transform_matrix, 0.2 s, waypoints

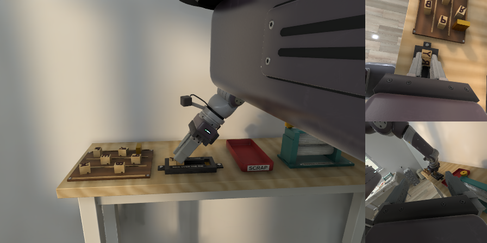R 289 -181 1045, 45 89 -7, 83 -45 -33, 94. L 464 197 840, 4 63 -78, 100 -8 -1, 25. Base. Camera -119 276 1119, 95 -14 -29, -15 -99 -1
right matrix: 0.326 0.831 0.450 0.289 -0.092 -0.446 0.890 -0.181 0.941 -0.331 -0.069 1.045; gripper: 0.094
left matrix: 0.069 0.997 0.040 0.464 0.774 -0.078 0.629 0.197 0.630 -0.012 -0.777 0.840; gripper: 0.025
base: 0.000 0.000 0.000

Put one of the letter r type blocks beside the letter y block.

right matrix: 0.325 0.832 0.450 0.288 -0.091 -0.447 0.890 -0.181 0.941 -0.330 -0.070 1.045
left matrix: 0.061 0.997 0.036 0.465 0.775 -0.070 0.628 0.200 0.629 -0.010 -0.777 0.838; gripper: 0.000
base: 0.001 -0.001 -0.001
